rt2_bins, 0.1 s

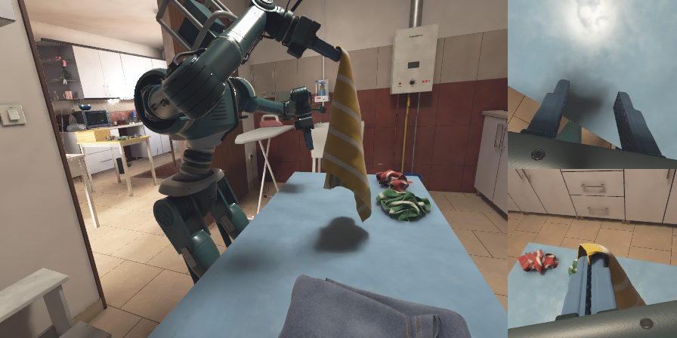R 498 -87 1269, 78 37 -50, 44 -90 0, 2. L 356 249 981, 15 6 -99, 38 -93 1, 46. Base. Camera 579 -784 1172, -41 88 -25, 91 41 -8

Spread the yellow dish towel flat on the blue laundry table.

0 128 128 128 128 128 128 254 128 128 128 128 128 128 148 128 128 128
